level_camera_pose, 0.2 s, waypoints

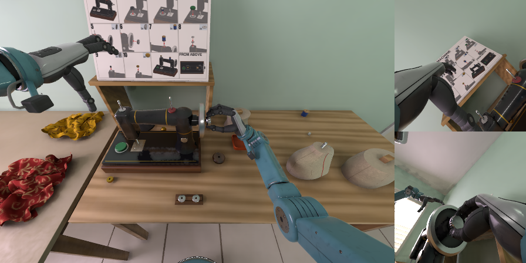R 46 334 381, -100 1 0, -1 -97 26, 30, tips 15 24 124, 24 69 125, 6 68 125. L -236 172 350, 18 81 56, -26 58 -77, 96, tips 15 32 111, 21 -124 111, 4 -125 112. Base. Head 0 46. Camera 539, 0 72 70, 100 0 0
R511584345400501500499403526030t500500500i500500500m500500500 L441543338518581556474558423096t500500500i500500500m500500500 B500500500 E500500

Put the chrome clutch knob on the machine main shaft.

R511583346400501500499403526015t501517496i498491498m500492498 Li500499499
